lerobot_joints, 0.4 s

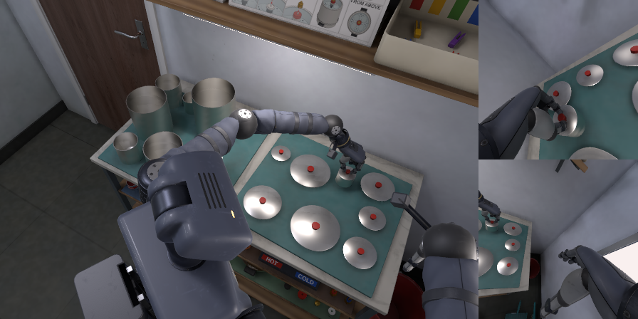R joints -12 137 33 114 110 -57 50, 487 -235 436, 0 0 -100, 100 0 0, 96, tips 15 -12 123, 21 106 124, 4 106 125, -13 107 122, -28 104 102. L joints 80 24 -93 48 109 -45 -33, 722 140 101, 1 -2 -100, -68 74 -2, 4, tips 15 -33 124, 18 -59 126, 6 -45 63, -10 -43 56, -22 -42 51. Torso joints 729. Base. Camera 8 -252 1113, 31 51 -80, 86 -51 1
{"right_j1.pos": -11.7, "right_j2.pos": 137.4, "right_j3.pos": 33.3, "right_j4.pos": 113.6, "right_j5.pos": 110.4, "right_j6.pos": -57.0, "right_j7.pos": 50.0, "right_grip.pos": 100, "right_thumb_x.pos": 14.9, "right_thumb_y.pos": -12.0, "right_thumb_z.pos": 123.1, "right_index_x.pos": 21.1, "right_index_y.pos": 105.6, "right_index_z.pos": 124.2, "right_middle_x.pos": 3.9, "right_middle_y.pos": 106.3, "right_middle_z.pos": 125.3, "right_ring_x.pos": -12.5, "right_ring_y.pos": 106.7, "right_ring_z.pos": 121.6, "right_little_x.pos": -28.2, "right_little_y.pos": 104.4, "right_little_z.pos": 102.2, "left_j1.pos": 80.3, "left_j2.pos": 23.7, "left_j3.pos": -93.4, "left_j4.pos": 47.9, "left_j5.pos": 108.7, "left_j6.pos": -44.5, "left_j7.pos": -32.9, "left_grip.pos": 4, "left_thumb_x.pos": 15.2, "left_thumb_y.pos": -33.0, "left_thumb_z.pos": 124.2, "left_index_x.pos": 17.5, "left_index_y.pos": -59.1, "left_index_z.pos": 125.7, "left_middle_x.pos": 6.2, "left_middle_y.pos": -44.9, "left_middle_z.pos": 62.8, "left_ring_x.pos": -10.2, "left_ring_y.pos": -42.5, "left_ring_z.pos": 56.0, "left_little_x.pos": -21.8, "left_little_y.pos": -41.5, "left_little_z.pos": 51.4, "t1.pos": 728.8, "forward.pos": 0.0, "left.pos": 0.0, "turn_left.pos": 0.0}

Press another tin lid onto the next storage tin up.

{"right_j1.pos": -11.6, "right_j2.pos": 137.5, "right_j3.pos": 33.3, "right_j4.pos": 113.9, "right_j5.pos": 110.3, "right_j6.pos": -56.9, "right_j7.pos": 50.2, "right_grip.pos": 100, "right_thumb_x.pos": 14.9, "right_thumb_y.pos": -12.0, "right_thumb_z.pos": 123.1, "right_index_x.pos": 21.1, "right_index_y.pos": 105.6, "right_index_z.pos": 124.3, "right_middle_x.pos": 3.9, "right_middle_y.pos": 106.3, "right_middle_z.pos": 125.3, "right_ring_x.pos": -12.6, "right_ring_y.pos": 106.7, "right_ring_z.pos": 121.6, "right_little_x.pos": -28.2, "right_little_y.pos": 104.3, "right_little_z.pos": 102.2, "left_j1.pos": 86.3, "left_j2.pos": 33.7, "left_j3.pos": -96.2, "left_j4.pos": 58.8, "left_j5.pos": 108.6, "left_j6.pos": -45.9, "left_j7.pos": -27.2, "left_grip.pos": 0, "left_thumb_x.pos": 17.8, "left_thumb_y.pos": -53.4, "left_thumb_z.pos": 117.3, "left_index_x.pos": 19.5, "left_index_y.pos": -40.1, "left_index_z.pos": 117.6, "left_middle_x.pos": 6.2, "left_middle_y.pos": -45.0, "left_middle_z.pos": 62.9, "left_ring_x.pos": -10.5, "left_ring_y.pos": -42.8, "left_ring_z.pos": 55.8, "left_little_x.pos": -21.5, "left_little_y.pos": -41.5, "left_little_z.pos": 51.3, "t1.pos": 729.7, "forward.pos": 0.0, "left.pos": 0.0, "turn_left.pos": 0.0}
